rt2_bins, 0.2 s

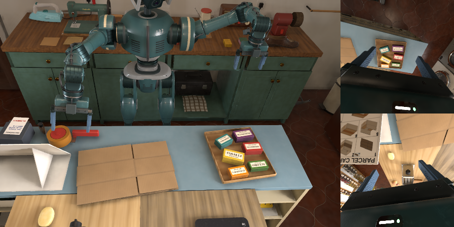R 698 -291 317, 35 -16 -92, -9 97 -20, 110. L 377 466 380, 0 0 -100, 0 100 0, 110. Base. Camera 1386 -13 1056, -71 9 -69, 7 100 6

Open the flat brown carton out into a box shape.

0 124 128 126 133 135 128 0 128 128 128 128 128 128 0 128 128 128
